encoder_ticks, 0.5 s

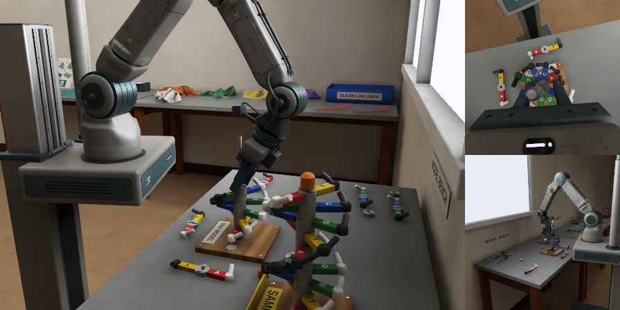R joints 14 36 -6 113 4 60 -2, 404 -111 926, -44 16 -88, 34 94 0, 43. Torso joints 564. Base. Camera 489 -999 1253, -11 95 -28, 99 11 -1
2203,2454,1982,3333,2096,2729,2025,43,564,0,0,2048

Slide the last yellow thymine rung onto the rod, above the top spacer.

2173,2443,1997,3237,2057,2833,2005,43,564,0,0,2048
